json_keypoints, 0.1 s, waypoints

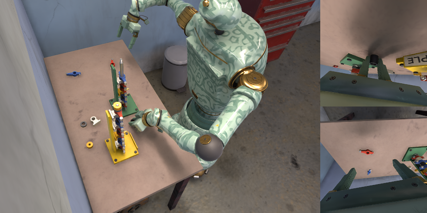R 401 -402 179, 42 9 -90, -20 98 0, 106. L 519 11 19, 35 -58 -74, 86 51 1, 22. Base. Camera 759 621 1018, -32 -51 -80, -90 44 8
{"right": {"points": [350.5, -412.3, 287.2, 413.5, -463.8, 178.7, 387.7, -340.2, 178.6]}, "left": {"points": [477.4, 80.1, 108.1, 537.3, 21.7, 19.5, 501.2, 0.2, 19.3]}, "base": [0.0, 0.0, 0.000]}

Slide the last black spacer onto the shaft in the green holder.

{"right": {"points": [349.7, -411.8, 286.7, 413.1, -463.5, 178.6, 387.5, -339.9, 178.1]}, "left": {"points": [477.5, 78.8, 116.2, 527.6, 15.4, 26.9, 510.2, 5.0, 26.8]}, "base": [0.5, -0.5, 0.001]}
